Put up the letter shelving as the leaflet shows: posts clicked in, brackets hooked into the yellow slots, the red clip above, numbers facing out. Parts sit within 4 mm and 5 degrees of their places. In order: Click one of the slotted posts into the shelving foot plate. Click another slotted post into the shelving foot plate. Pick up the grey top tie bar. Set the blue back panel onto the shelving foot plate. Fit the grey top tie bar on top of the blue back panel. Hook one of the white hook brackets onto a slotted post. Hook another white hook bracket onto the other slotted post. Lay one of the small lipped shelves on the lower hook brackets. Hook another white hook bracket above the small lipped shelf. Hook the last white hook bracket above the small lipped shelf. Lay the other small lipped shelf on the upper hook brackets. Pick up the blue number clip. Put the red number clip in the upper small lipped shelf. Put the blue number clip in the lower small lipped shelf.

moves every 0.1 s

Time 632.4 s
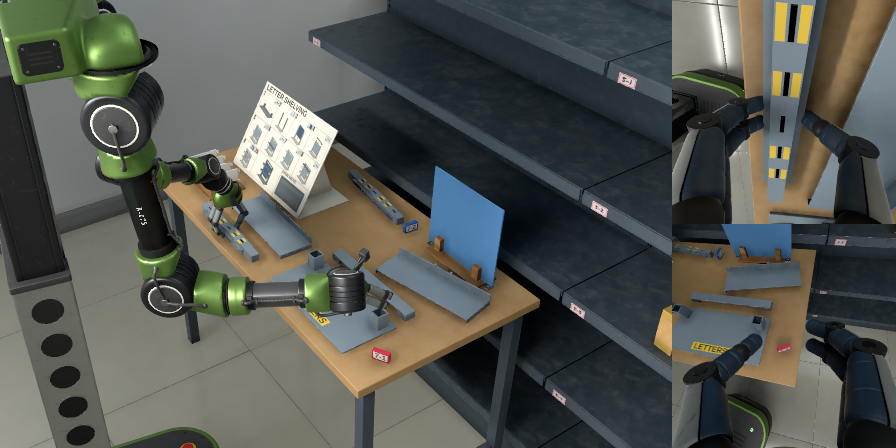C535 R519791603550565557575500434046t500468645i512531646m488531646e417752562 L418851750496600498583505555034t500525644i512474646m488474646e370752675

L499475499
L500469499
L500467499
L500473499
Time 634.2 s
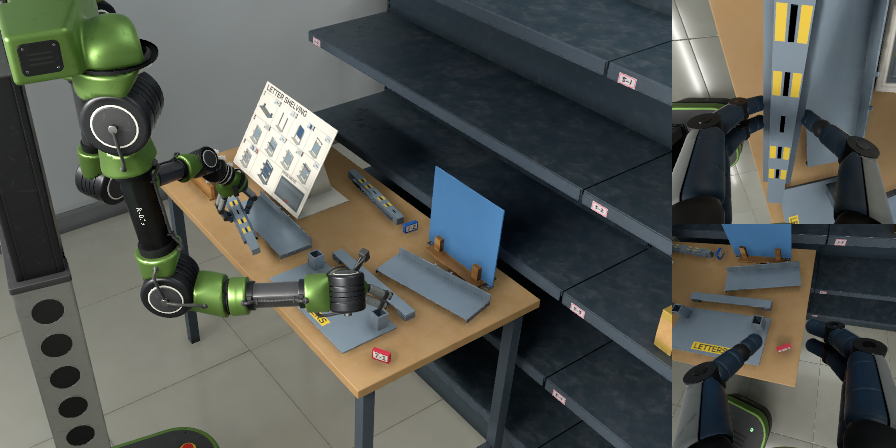C535 R519791603550565557575500434046t500468645i512531646m488531646e417752562 L428833745508597522593485534034t500525644i512474646m488474646e361753660

L524483485519516494500
L524482484519515494500
L524482484519515494500
L525481483519515494500
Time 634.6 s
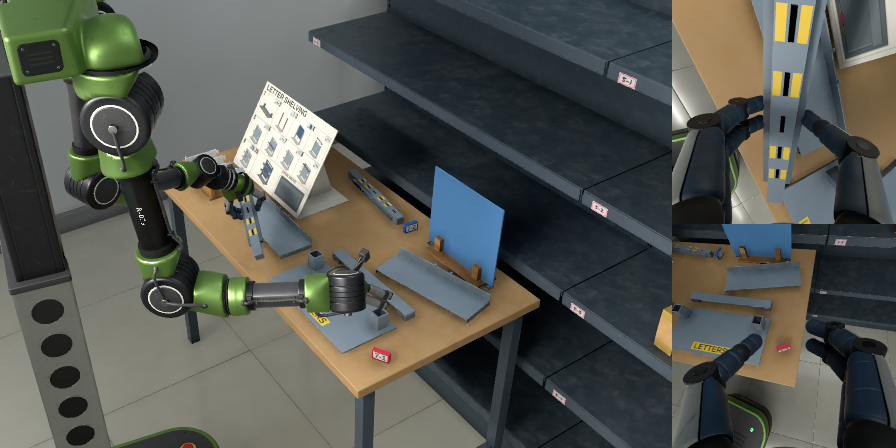C535 R519791603550565557575500434046t500468645i512531646m488531646e418752562 L436827741519590539596474513034t500525644i512474646m488474646e356752655

L525481483519515495500
L526479482519515495500
L525479482519515496500
L526477481519515496500
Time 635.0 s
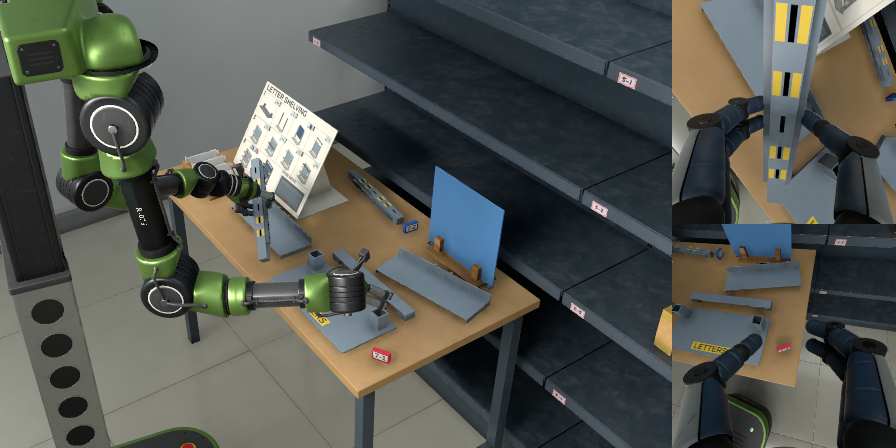C535 R519791603550565557575500434046t500468645i512531646m488531646e418752562 L445821735532579553594469491034t500525644i512474646m488474646e352751652

L526477481520515496500
L525476480520515496500
L525476480520515496500
L525476479520515496500
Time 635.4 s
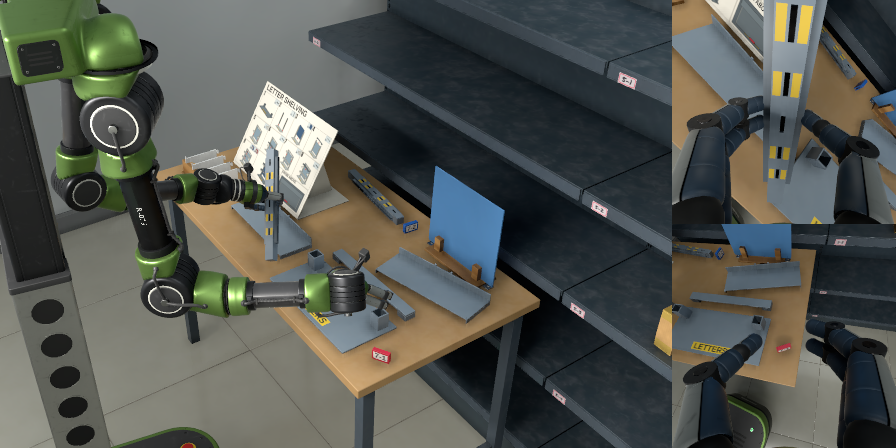C535 R519791603550565557575500434046t500468645i512531646m488531646e418752562 L454814729544565562590469469034t500525644i512474646m488474646e349751652

L525477479520515496500
L524477479521515495500
L524477479521514495500
L523478478521513494500
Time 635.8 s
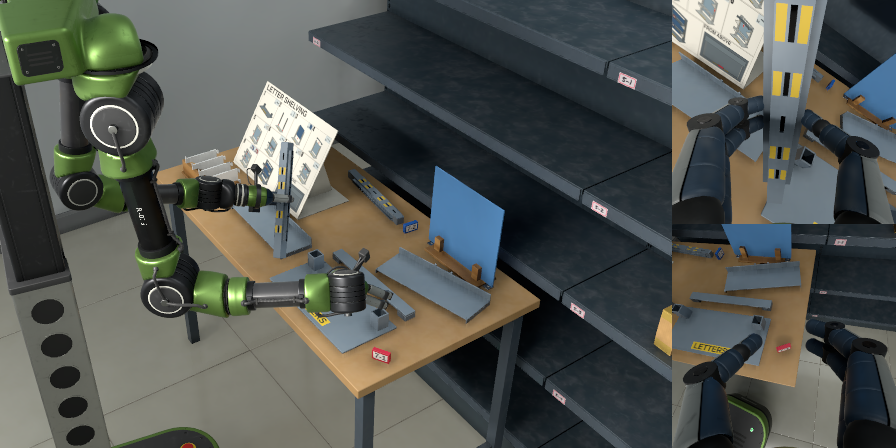C535 R519791603550565557575500434046t500468645i512531646m488531646e418752562 L462806723557548567582475448034t500525644i512474646m488474646e348751654

L524478478521513494500t500474490i500524491m500524491
L524479478521513494500
L524479478521512494500
L525481477521512494500
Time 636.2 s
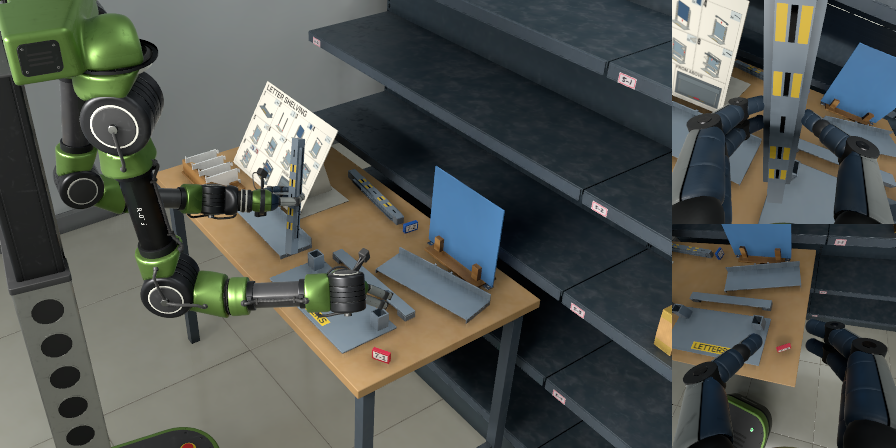C535 R519791603550565557575500434046t500468645i512531646m488531646e418752562 L471800716569528567572483433034t500525644i512474646m488474646e349751656

L524482477521511493500
L522484478520510493500
L520487480518509494500
L517498485514507495500
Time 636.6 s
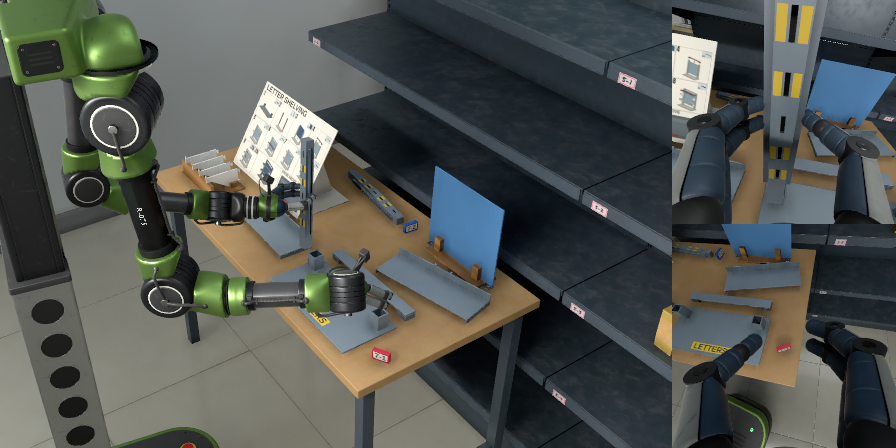C535 R519791603550565557575500434046t500468645i512531646m488531646e418752562 L479794708578508562563495422034t500525644i512474646m488474646e352752659

L513509491510505496500
L509516496
R499499500 L505517499503501499500
L502512500
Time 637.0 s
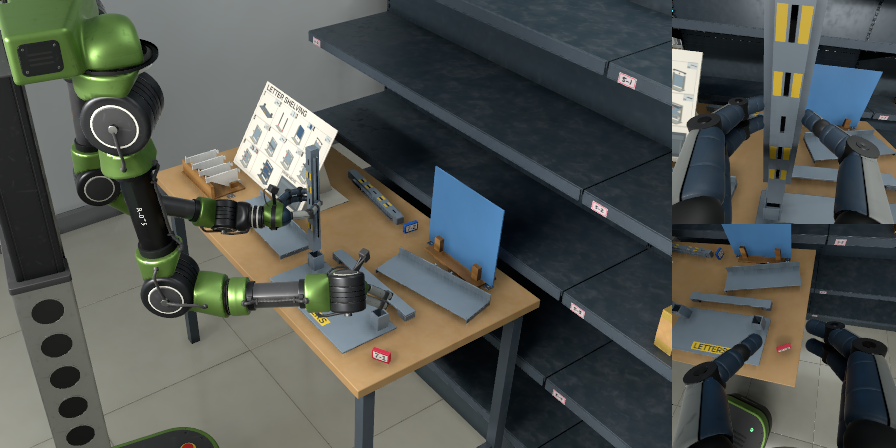C535 R519791603550565557575500434046t500468645i512531646m488531646e418752562 L482798706581500559559499419034t500525644i512474646m488475646e358752661

hold
hold
hold
hold
L500501501
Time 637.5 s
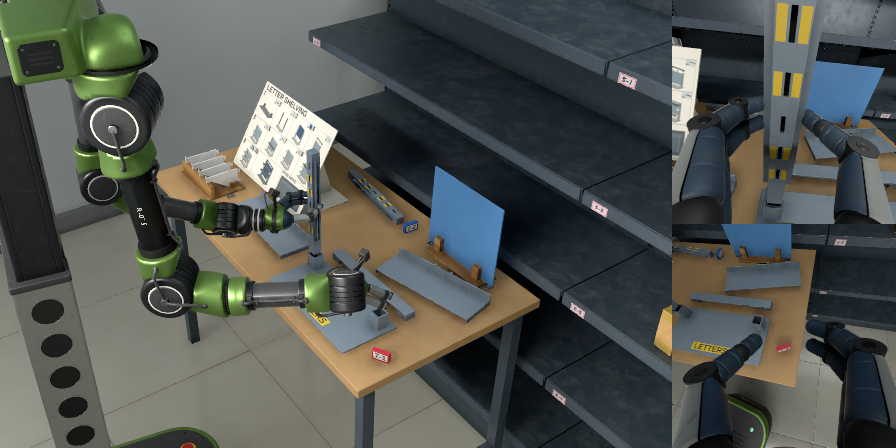C535 R519791603550565557575500434046t500468645i512531646m488531646e417752562 L483800706580500559559500420034t500525644i512474646m488475646e359753662

L500503502500501500500
L500504502
L499505501
L499505500
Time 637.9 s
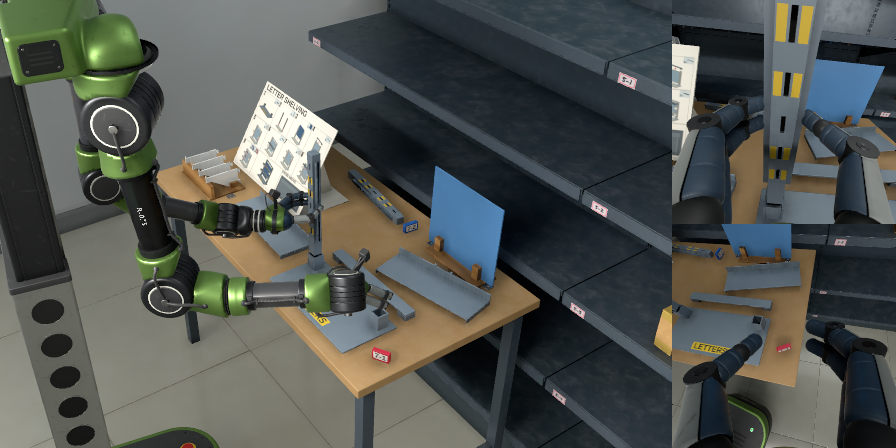C535 R519791603550565557575500434046t500468645i512531646m488531646e418752562 L483801707581500559559500419034t500525644i512474646m488475646e361753662

L499506500
L499507500
L499508500
L499506500
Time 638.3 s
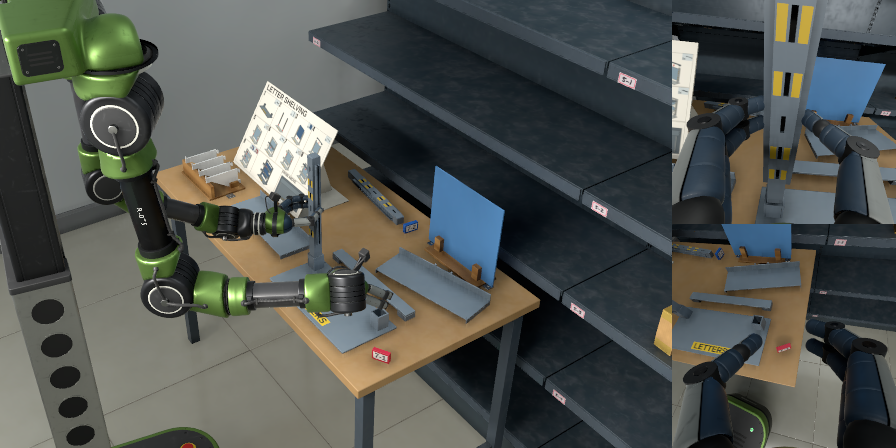C535 R519791603550565557575500434046t500468645i512531646m488531646e418752562 L483803707581500559559500419034t500525644i512474646m488475646e362753663

hold
hold
hold
hold
L499505500
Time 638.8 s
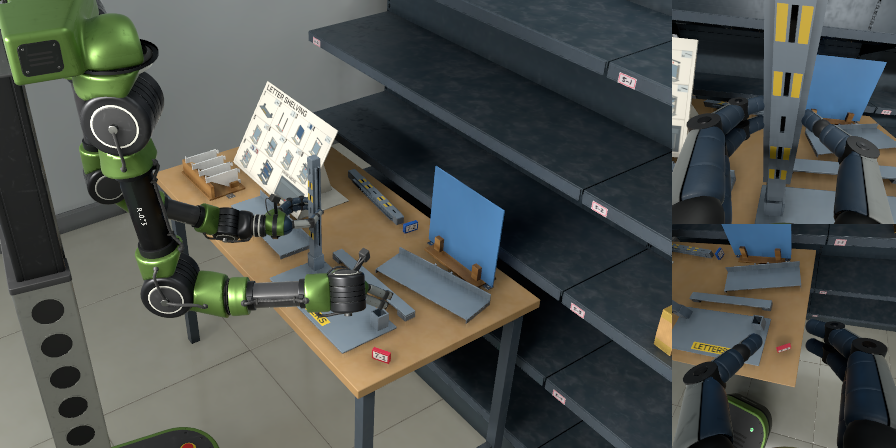C535 R519791603550565557575500434046t500468645i512531646m488531646e417752562 L483805707581500559559500419034t500525644i512474646m488475646e363753663

L499511500
L499517500
L500518500
L499517500
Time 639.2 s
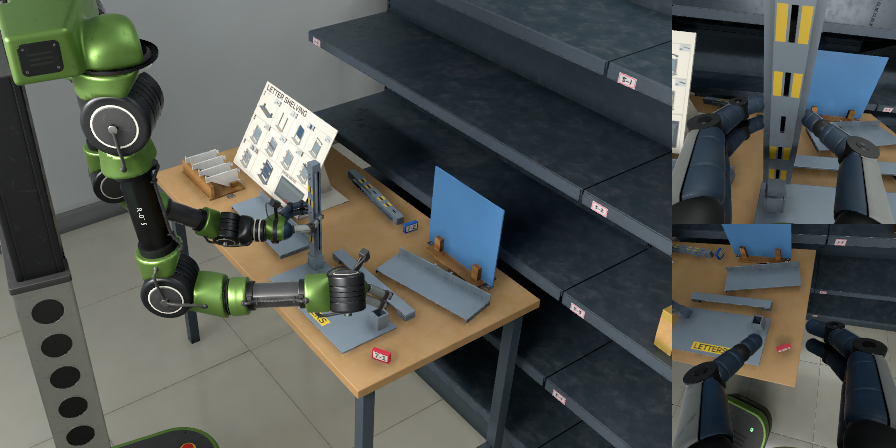C535 R519791603550565557575500434046t500468645i512531646m488531646e418752562 L483809707581500559559500419034t500525644i512474646m488475646e366753664

L499515500
L499513500
L499512499
L499513499
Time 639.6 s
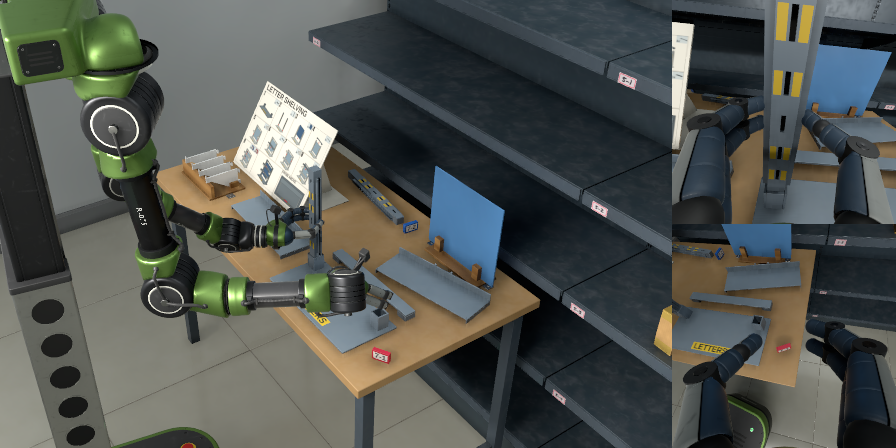C535 R519791603550565557575500434046t500468645i512531646m488531646e417752562 L483813707581499559559500419034t500525644i512475646m488475646e371752666

L498515499
L497515500
L497513500t500472488i500523492m500523492
L498506500
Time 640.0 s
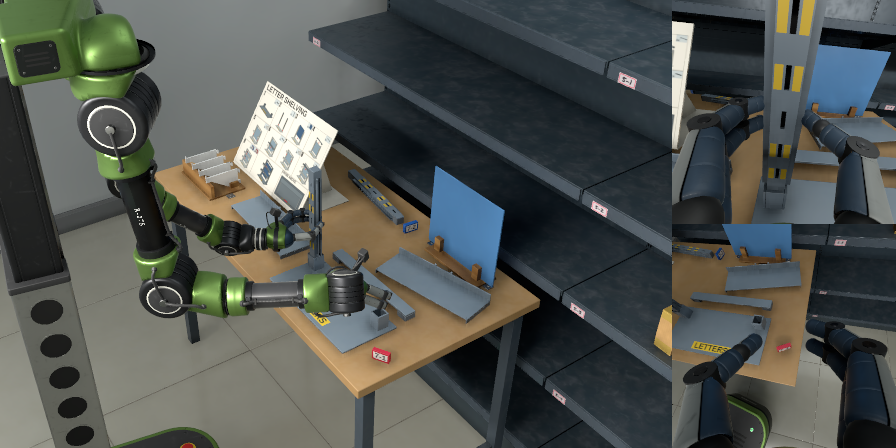C535 R518791602551564557575500434046t500468645i512531646m488531646e418752562 L483814707581498559559500419034t500525644i512474646m488474646e374752668

L498500500
L498495500
L498492500
L498492500
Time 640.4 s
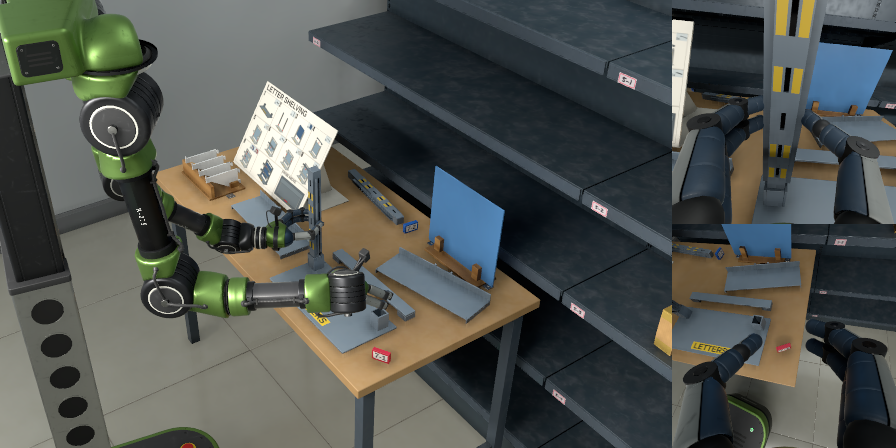C535 R519791603550565557575500434046t500468645i512531646m488531646e418752562 L483814707581500559559500419034t500525644i512474646m488474646e371753666

L499492500
hold
hold
hold
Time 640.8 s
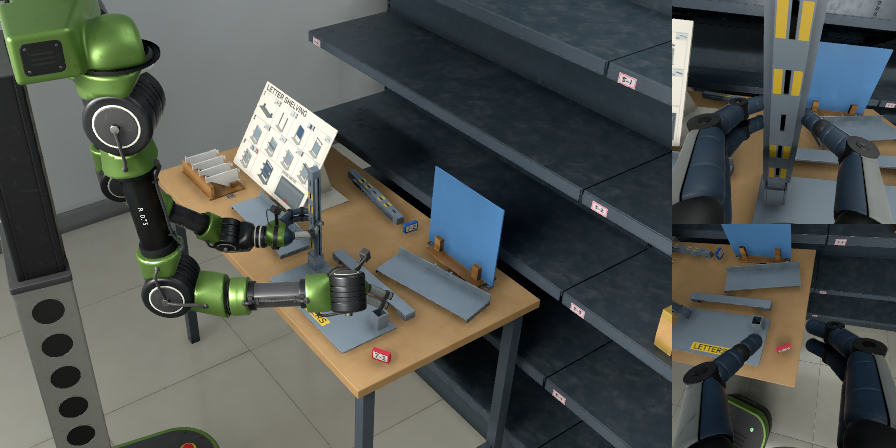C535 R519791603550565557575500434046t500468645i512531646m488531646e417752562 L483814707581501559559500419034t500525644i512474646m488474646e369753666

L500496500t500479492i500517495m500517495
L500498500501500499500t500493498i500506499m500506499
L500498500t500501500i500499500m500499500
L499498499t500502500i500498500m500498500
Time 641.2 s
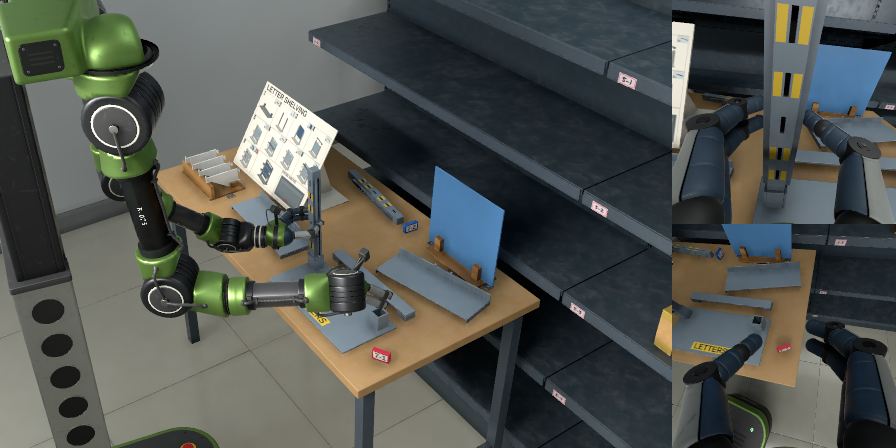C535 R519791603550565557575500434046t500468645i512531646m488531646e417752562 L483813707581499559559500419037t500527644i512473646m488473646e370752666

R501500501500497497500 L494499496t500503500i500497500m500497500
R503500503499493494500 L487500491t500503500i500497500m500497500
R504499506497488490500 L478499483500501501500t500505501i500496500m500496500
R504498508497484487500 L473495475500503501500
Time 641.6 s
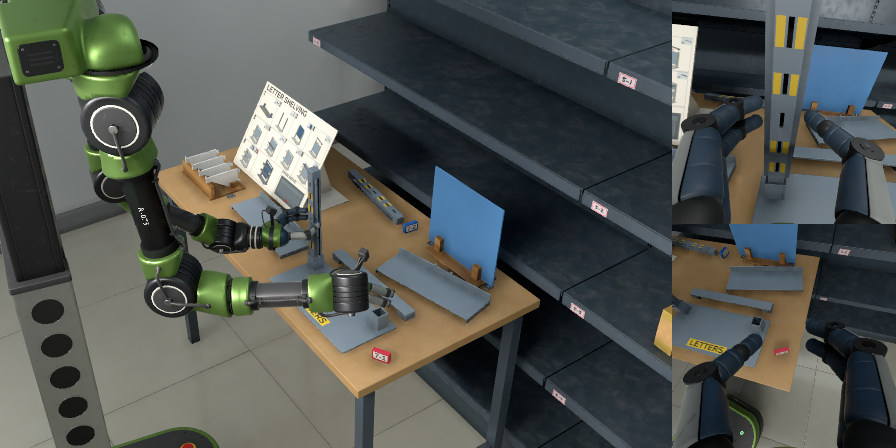C535 R520791604550562560580494440046t500468645i512531646m488531646e419752562 L479812704581500558558500419045t500531645i512469646m488469646e366753664

R504497510496481485500 L478480468500508502500t500503501
R504497510497480485500 L488463464500512503500
R504497510497480485500 L502447465501515504500t500501500i500499500m500499500
R505498510497480485500 L513440469501516505500t500501500
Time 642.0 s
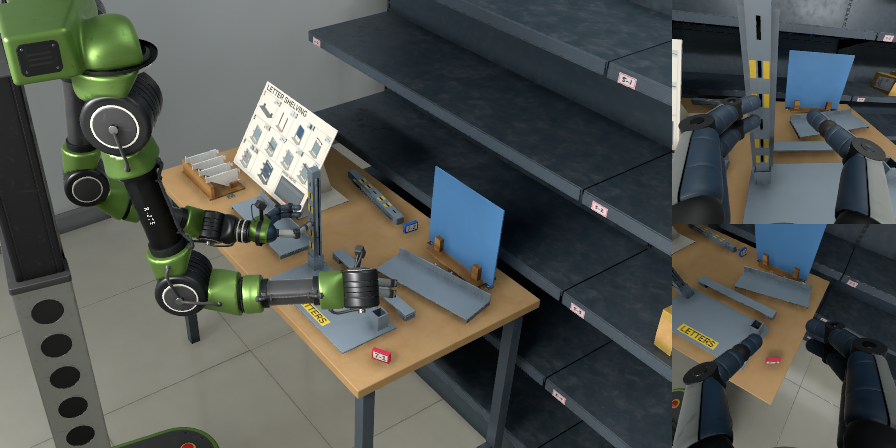C535 R521790607546556569589477459046t500468645i512531646m488531646e424751562 L476801692588503547547502412049t500533645i512467646m488467646e352752659

R505498510497480484500 L522437475501517506500
R505498511497480484500 L528437480501516507500
R505498510497480485500 L531436486501515507500
R505497510497480485500 L532435491501514508500
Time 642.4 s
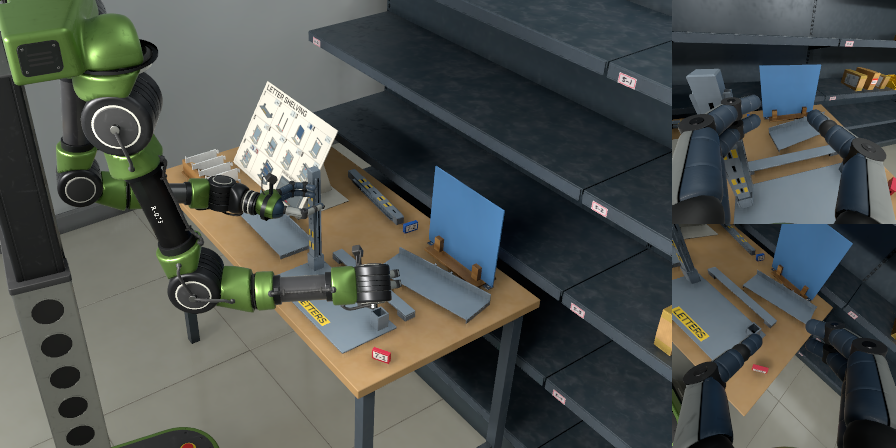C535 R523790611539551577590461480046t500468645i512531646m488531646e430750563 L486780685595509531531506405050t500534645i512467646m488467646e348751658

R505497510497480485500 L532434497502514509500
R505497510497480484500 L532434500502514511500
R505497510496479485500 L532434503502513512500
R506497510496479485500 L532434504502512513500
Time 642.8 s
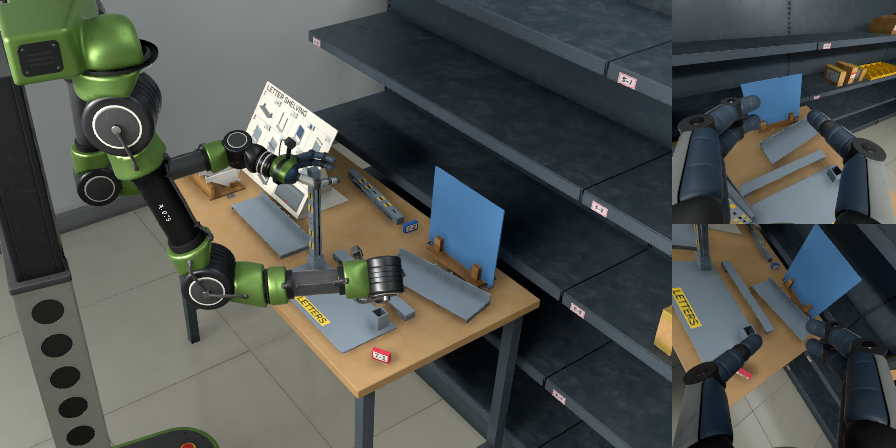C535 R525789614529548583584445502046t500468645i512531646m488531646e436748564 L497759685597519517515511402050t500534645i512467646m488467646e358752661

R506497510496480485500 L531433504502511513500
R506497510497480485500 L531432504502510514500
R506497509497480484500 L530431503502510514500
R506497509496480484500 L529431502502510514500
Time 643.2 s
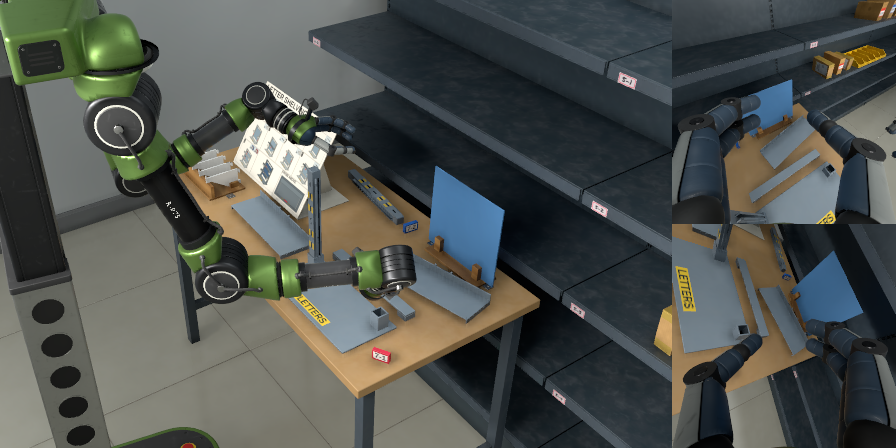C535 R527788617518547586570432522046t500468645i512531646m488531646e443746565 L507738685594533506501514401050t500534645i512467646m488467646e378752669

R506497509496480485500 L527434501502509513500
R505497510496480485500 L526438500502509513500
R505496510496480485500 L523444499502508511500
R505496510496479485500 L519451499502506510500
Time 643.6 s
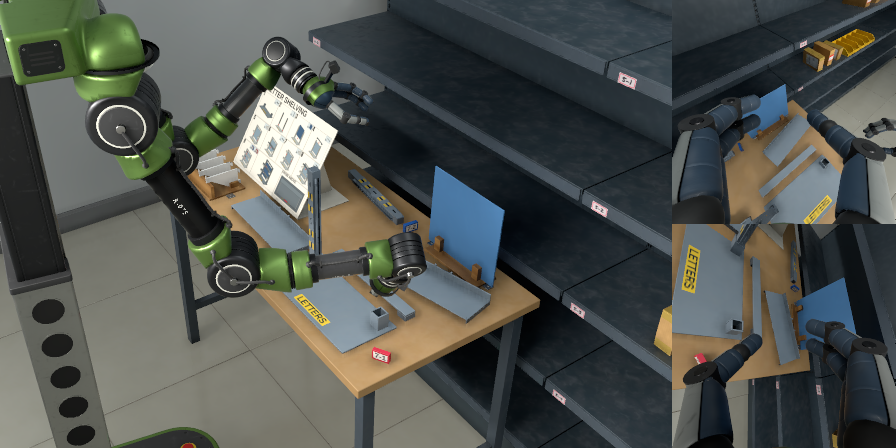C535 R529787621507549587551424539046t500468645i512531646m488531646e448744567 L516719685589546498490516402050t500534645i512467646m488467646e401744678

R505496510497479485500 L514460499502505508500
R505496510497479485500 L510468499502504506500
R505496510497480485500 L506479500501502504500
R505496510496480485500
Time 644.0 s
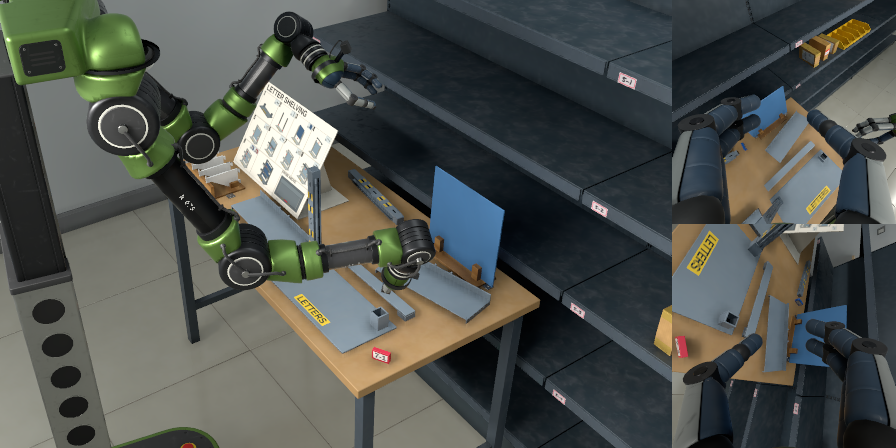C535 R531787624495552585527419551046t500468645i512531646m488531646e453741570 L520710685585552496485517403050t500534645i512467646m488467646e414736682

R505496510496480485500
R505496510496479485500
R505496510497479485500
R505496510497479486500
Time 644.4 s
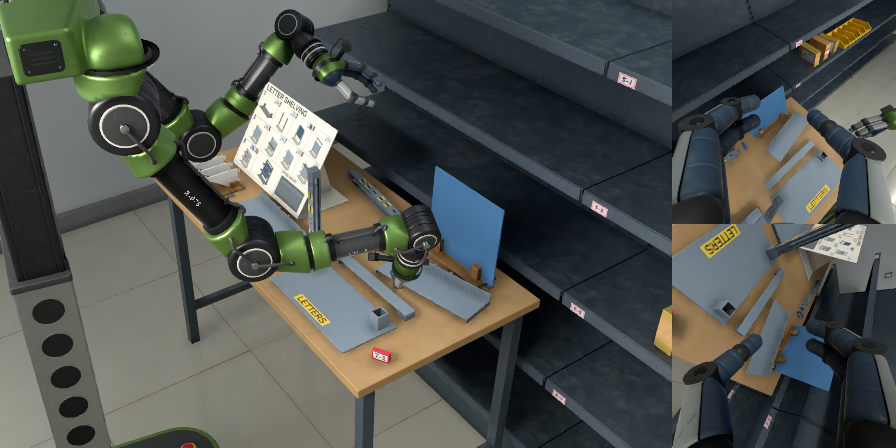C535 R533786627484557581501418558046t500468645i512531646m488531646e456739573 L520710685585552496485517403050t500534645i512467646m488467646e415735682

R505496510496479486500
R506496511496479486500
R506496510496479485500
R506496510496480485500
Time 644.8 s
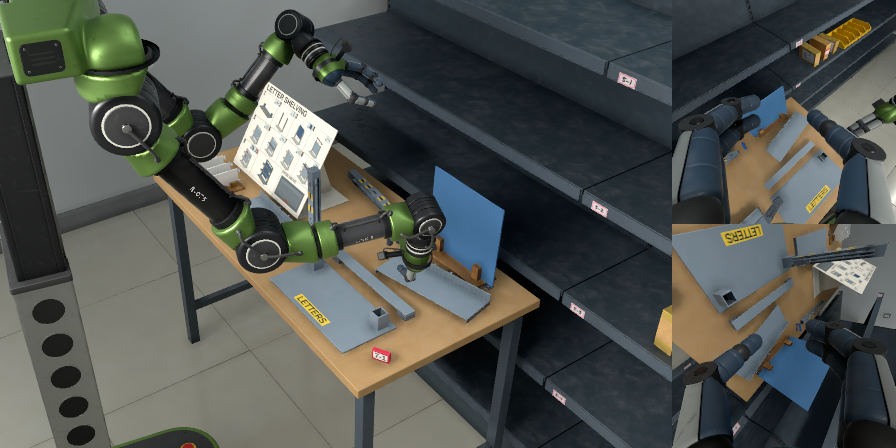C535 R535785630476563574478422559046t500468645i512531646m488531646e460736576 L520710685585552496485517403050t500534645i512467646m488467646e415736682

R505497510496480485500
R505496510496480486500
R506496511496479486500
R506496510496479486500
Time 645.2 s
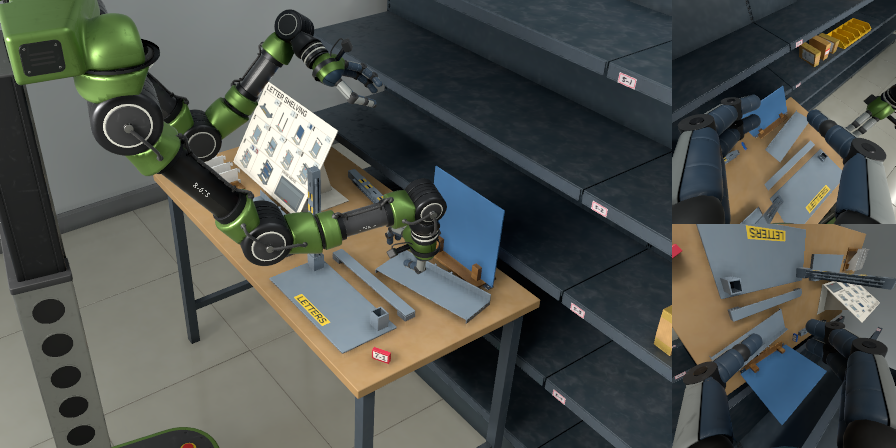C535 R537784633470571564450431553046t500468645i512531646m488531646e462734579 L520710685585552496485517403050t500534645i512467646m488467646e415736682

R506496510496479485500
R506496510496479485500
R506495510496479485500
R505496511496479486500
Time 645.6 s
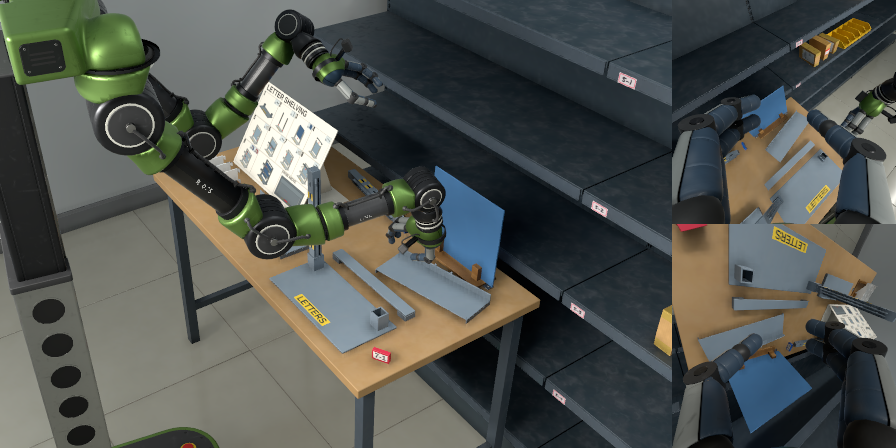C535 R539784636468579553429443541046t500468645i512531646m488531646e463732583 L520710685585552496485517403050t500534645i512467646m488467646e415736682

R505496511496479486500 L498499499
R505496511496480486500
R505496510496480486500
R505496510496479486500
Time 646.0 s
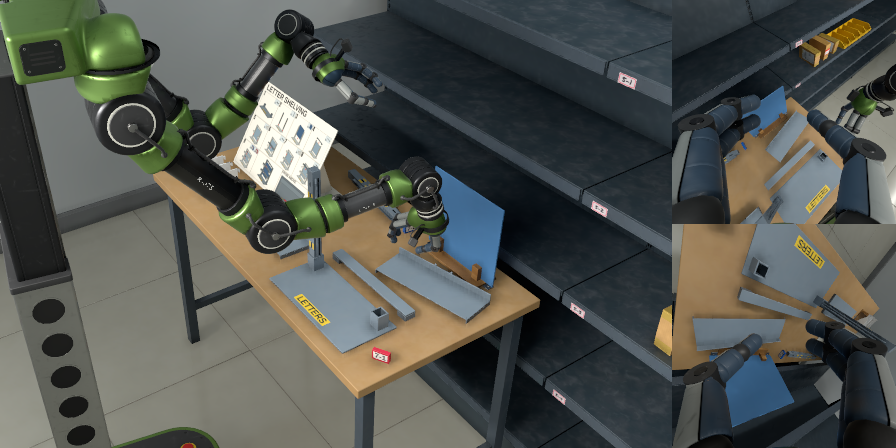C535 R541783639470586542413457525046t500468645i512531646m488531646e463731586 L520710685585552496485517403050t500534645i512467646m488467646e415736682

R505496510496479486500
R504497511495479486500
R504497511495479486500
R504497511496479486500
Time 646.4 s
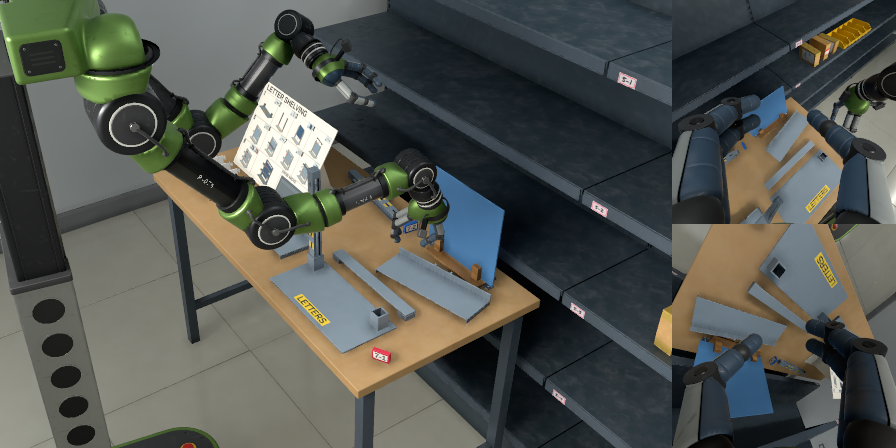C535 R543782643475592530404472505046t500468645i512531646m488531646e462731588 L520710685585552496485517403050t500534645i512467646m488467646e415736682

R504497510496479486500
R505497510496479486500
R505497510495480486500
R505497510496482487500
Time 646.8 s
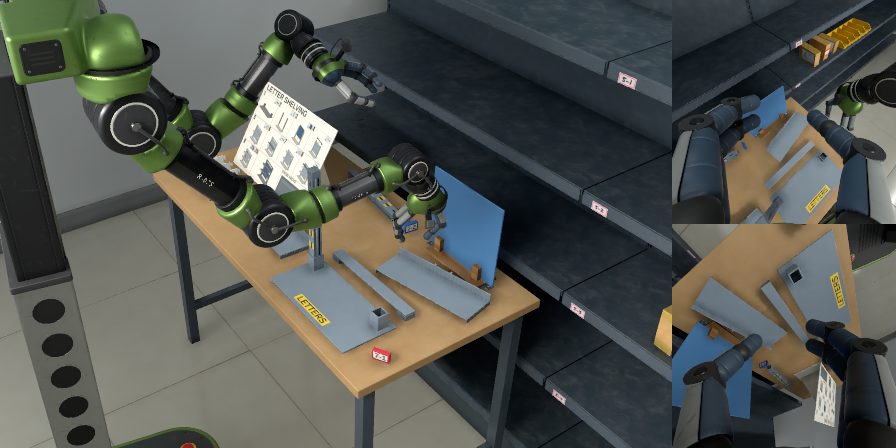C535 R546782646483596520402486484046t500468645i512531646m488531646e461731590 L520710685585552496485517403050t500534645i512467646m488467646e415736682

R503497507497487490500
hold
hold
hold
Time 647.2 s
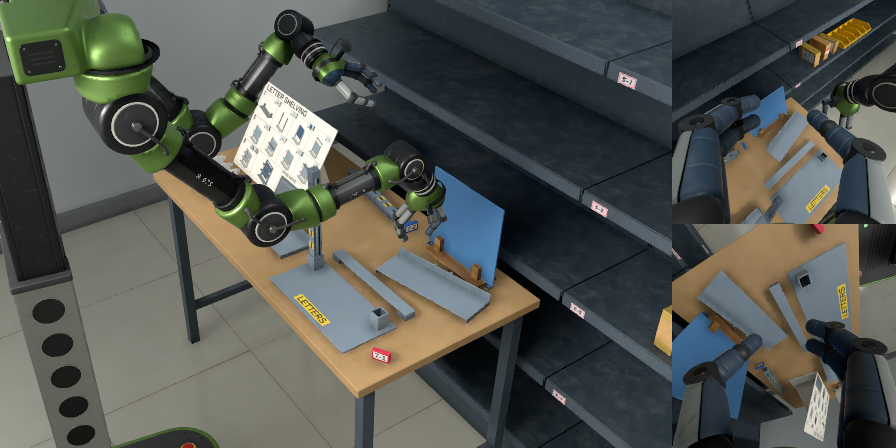C535 R546781647488598517403492475046t500468645i512531646m488531646e460732591 L520710685585552496485517403050t500534645i512467646m488467646e415736682

hold
R500499501499497498500
R501498502499495497500
R501498503499495497500
hold
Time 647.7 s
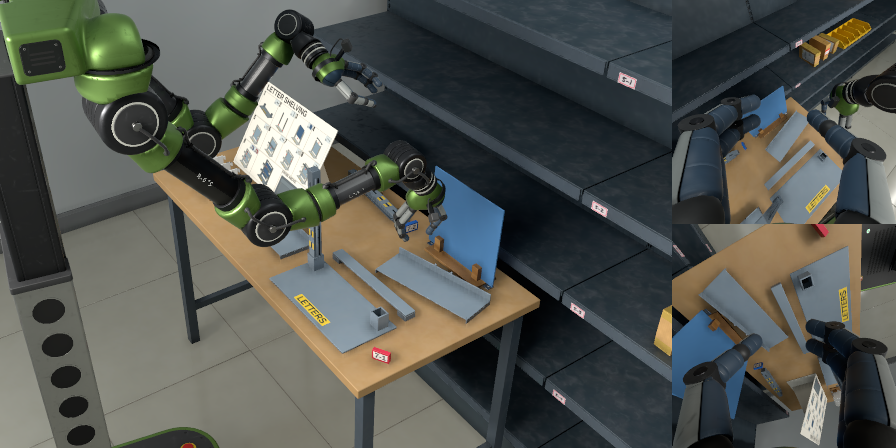C535 R547781648490598516404494472046t500468645i512531646m488531646e460731592 L520710685585552496485517403050t500534645i512467646m488467646e415736682

hold
hold
hold
B502504501
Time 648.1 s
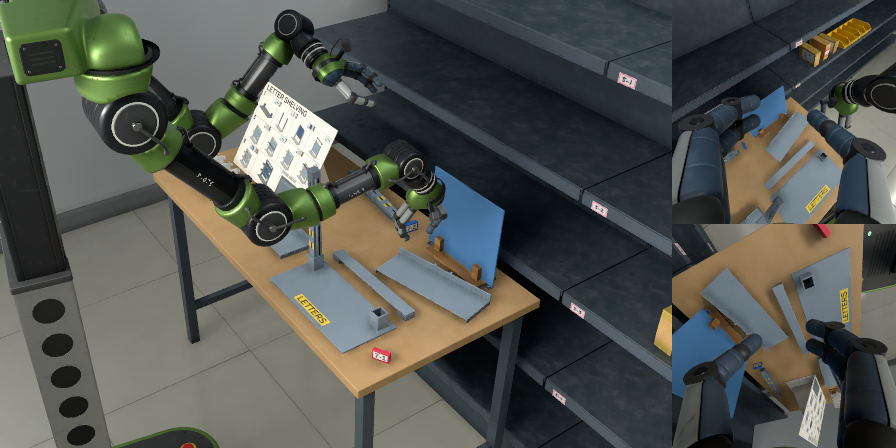C535 R547781648490598515405495471046t500468645i512531646m488531646e460731592 L520710685585552496485517403050t500534645i512467646m488467646e415736682

B505511503
B509520505
B513528506
B517535508
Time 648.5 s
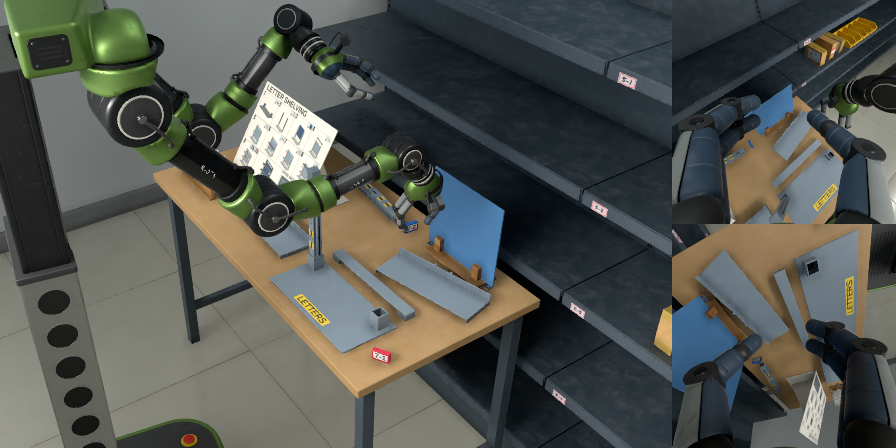C535 R547781660490598516405495469046t500468645i512531646m488531646e461731601 L519709696585552497487517402050t500534645i512467646m488467646e414736691

B520542510
B522548512
B525554513
B527558514
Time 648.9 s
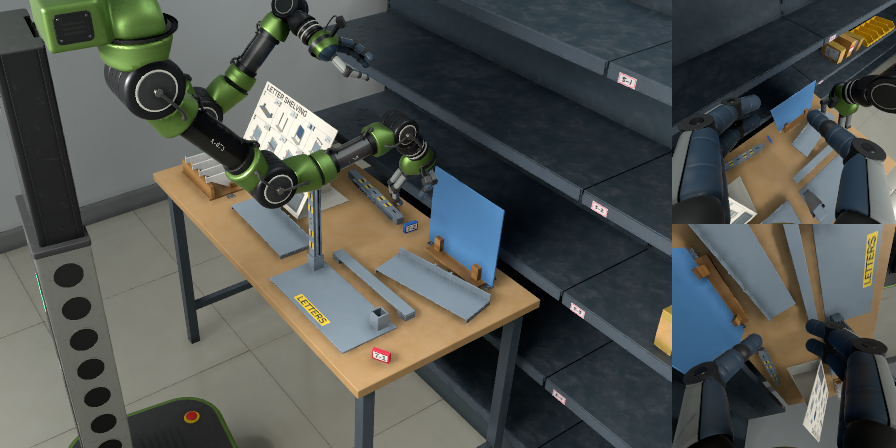C535 R545781690489598515406495466046t500468645i512531646m488531646e461731626 L516710726585552500490517402050t500534645i512467646m488467646e411736714

B528561514
B529563515
B530565516
B530565516
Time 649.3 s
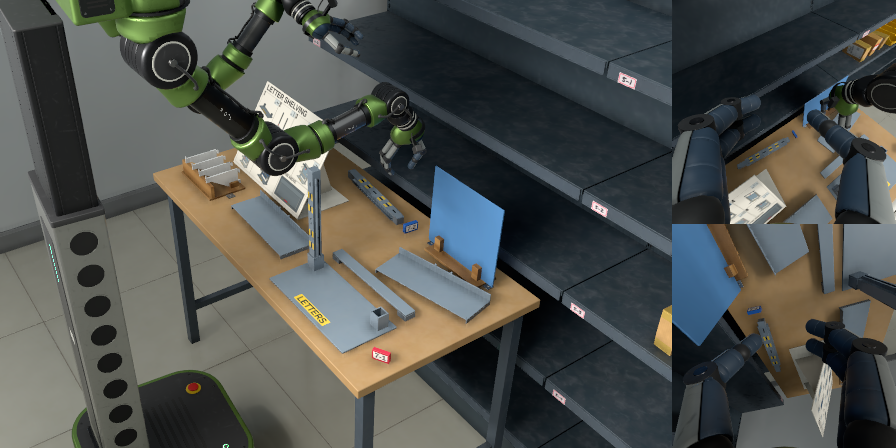C535 R541781728489598514408495462046t500468645i512531646m488531646e460731660 L511710762585552504495517402050t500534645i512467646m488467646e407736746

B529564515
R498499499500500499500 B528562515
B527559514
B526555513
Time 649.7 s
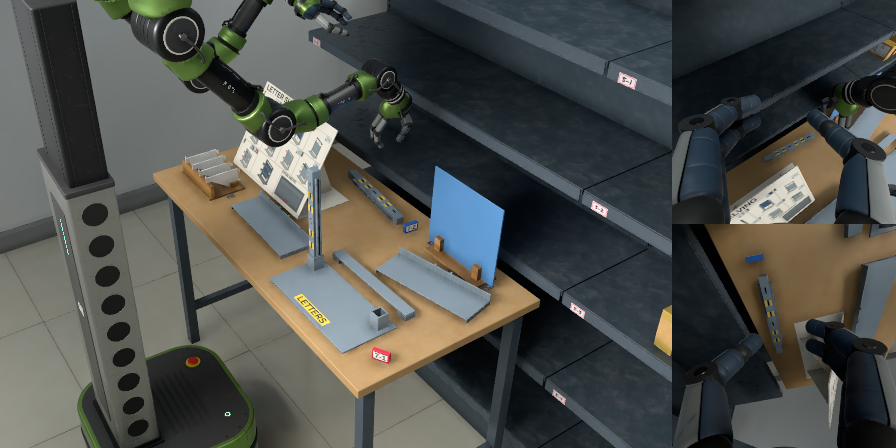C535 R536781765489598514410495458046t500468645i512531646m488531646e458732692 L503710797585552508499516401050t500534645i512467646m488467646e401736776

B524550512
B521544511
B517538509
B514531507
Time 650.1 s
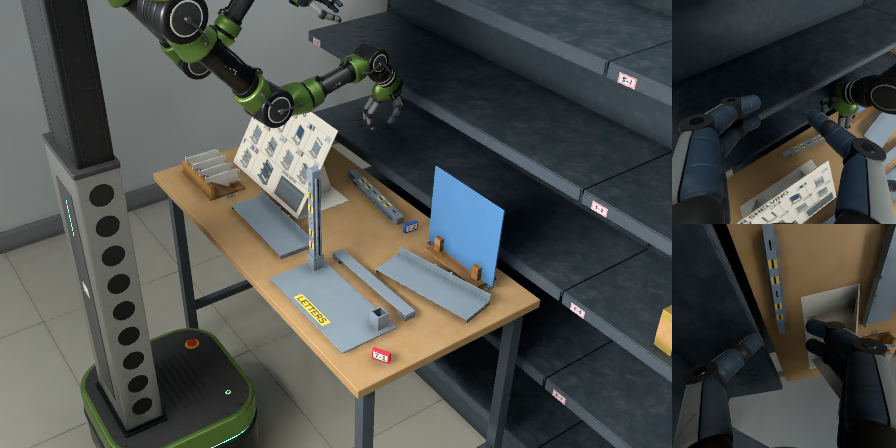C535 R531781790488598513411495455046t500468645i512531646m488531646e455732717 L498710822585552510502516401050t500534645i512467646m488467646e396736798

B511523506
B507514504
hold
hold
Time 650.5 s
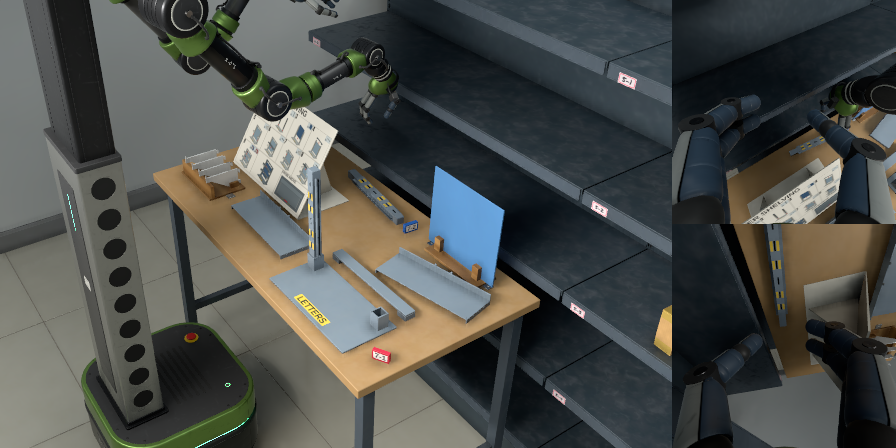C535 R530781797488598513411496454046t500468645i512531646m488531646e454732725 L496710829585552511503516401050t500534645i512467646m488467646e394736806

hold
hold
hold
hold
